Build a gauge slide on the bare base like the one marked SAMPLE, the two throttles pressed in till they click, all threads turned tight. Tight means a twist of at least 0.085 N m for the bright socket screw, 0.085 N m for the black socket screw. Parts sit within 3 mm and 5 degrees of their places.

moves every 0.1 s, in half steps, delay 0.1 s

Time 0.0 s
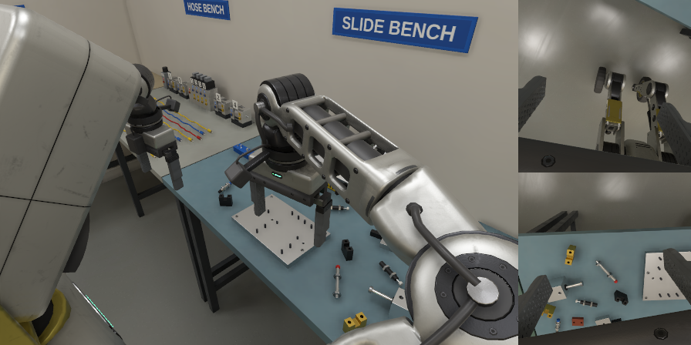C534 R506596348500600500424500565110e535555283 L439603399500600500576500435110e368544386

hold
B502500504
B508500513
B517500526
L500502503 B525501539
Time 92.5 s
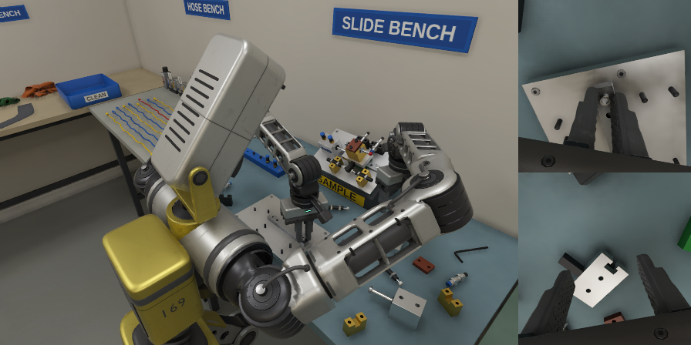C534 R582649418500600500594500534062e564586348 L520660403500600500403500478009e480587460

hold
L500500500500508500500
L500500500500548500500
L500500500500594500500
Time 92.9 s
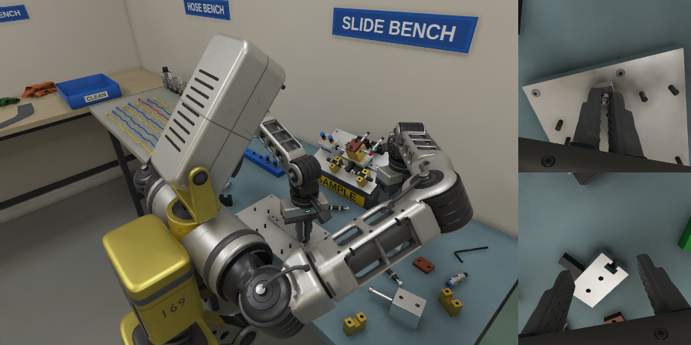C534 R582649418500600500594500534062e564586348 L520660403500600500401500484009e480587461

L500500500500618500500
L500500500500622500500
L500500500500622500500
L500500500500622500500
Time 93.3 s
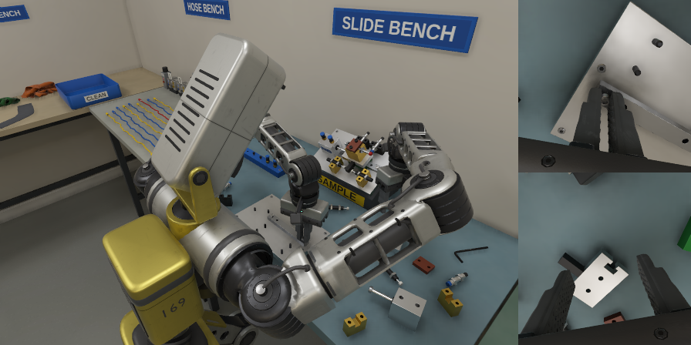C534 R582649418500600500594500534062e564586348 L520660403500600500422500563009e481592462

L500500500500622500500e502514504
L500500500500622500500
L500500500500622500500
L499500502500622500500
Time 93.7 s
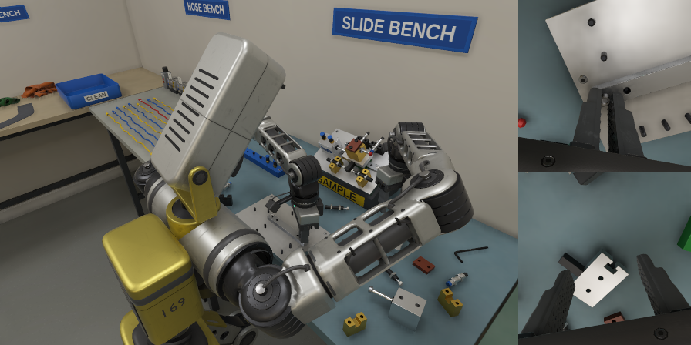C534 R582649418500600500594500534062e564586348 L520660403500600500499500600009e481595463

L499500502500622500500
L499500502500622500500
L499500502500624500500
L499500502500624500500
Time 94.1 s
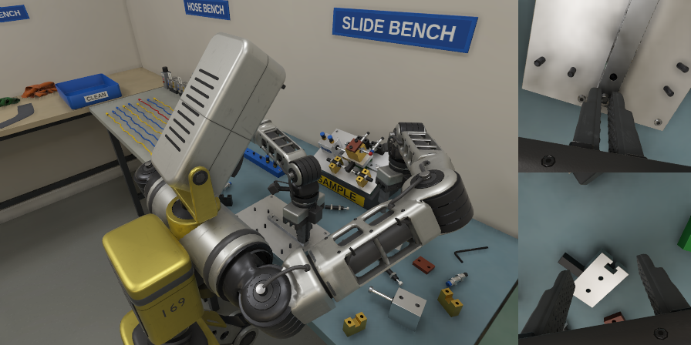C534 R582649418500600500594500534062e564586348 L520660403500600500577500563009e482600464

L499500502500622500500
L499500502500622500500
L499500502501622498500e500504500
L500500503501622498500
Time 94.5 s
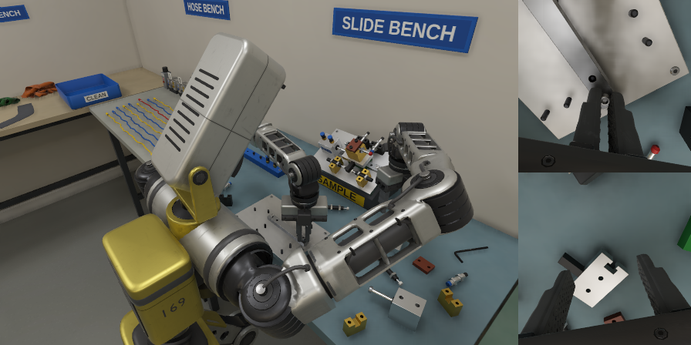C534 R582649418500600500594500534062e564586348 L520660403500600499598500479009e482603465

L500500503502622501500
L500500503502622501500
L502500501500622500500
L502500501500622500500
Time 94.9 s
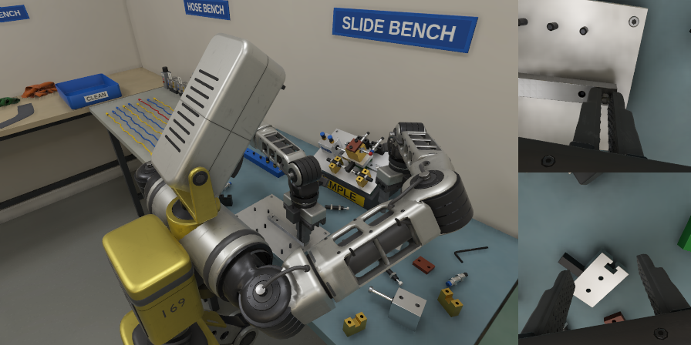C534 R582649418500600500594500534062e564586348 L520660403500600500545500411009e482605465

L502500501500622500500
L502500501501622498500
L502500501501622498500
L500500500500614500500
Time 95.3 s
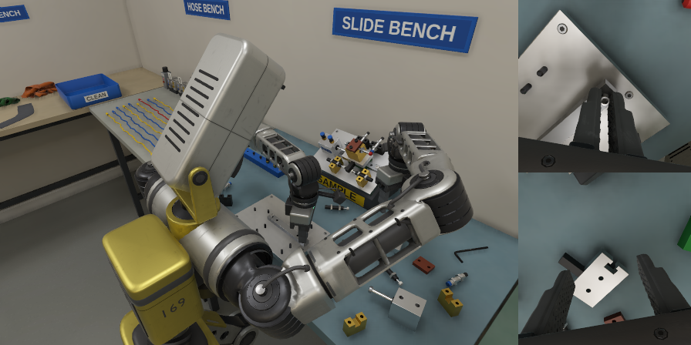C534 R582649418500600500594500534062e564586348 L520660403500600500459500409009e483608465

L500500500500574500500
hold
hold
L500500500500500500500
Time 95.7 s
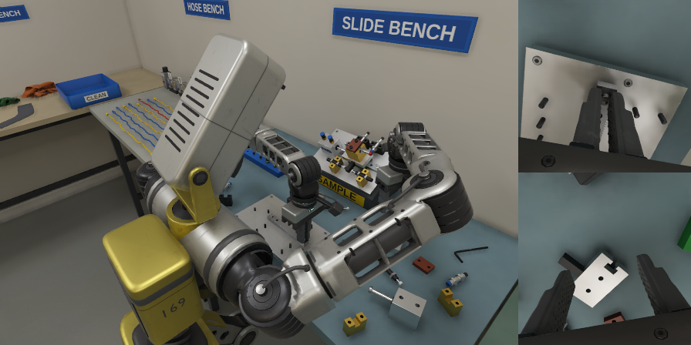C534 R582649418500600500594500534062e564586348 L520660403500600500424500435009e483609465

hold
L500500500500500500510
L500500500500500500505
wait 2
L500500500500492500500
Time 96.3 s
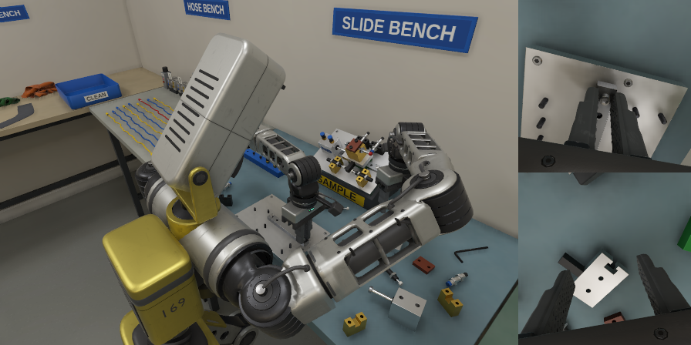C534 R582649418500600500594500534062e564586348 L520660403500600500424500435014e483609465

L500500500500450500500e498486499
Re499496502 L500500500500406500500
L500500500500382500500
L500500500500378500500
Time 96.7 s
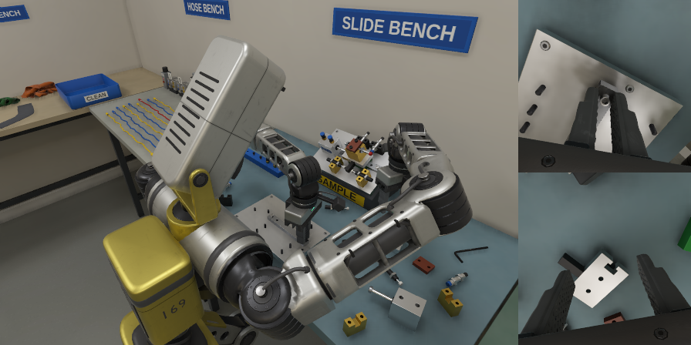C534 R582649418500600500594500534062e564586348 L520660403500600500451500413014e483607465

L500502500500378500500
L500498500500378500500
L500498500500378500500
L500500500500378500500
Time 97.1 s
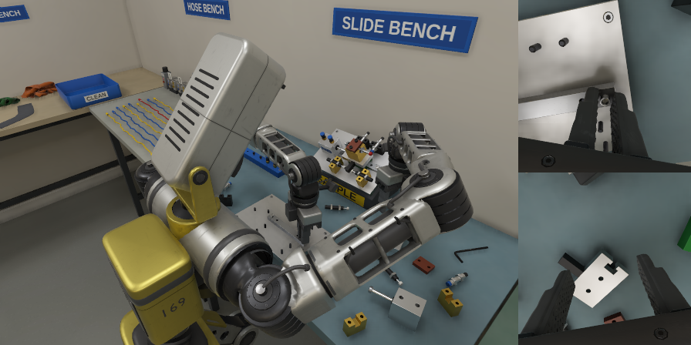C534 R582649418500600500594500534062e564585348 L520660403500600500537500407014e483604465

L500502500500378500500
L500500500500378500500
L500500500500376500500
L500500500500376500500
